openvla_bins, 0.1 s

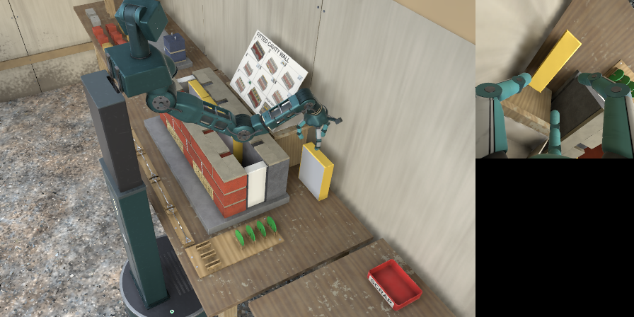R 317 -82 1829, 3 74 67, -81 42 -42, 88, tips 0 -52 152, 45 26 153, -45 26 153. Base. Camera 2245, 0 -73 -68

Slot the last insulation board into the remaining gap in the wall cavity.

132 137 134 129 132 134 152 128 128 128 128 128 128 128 128 128 128 128 128
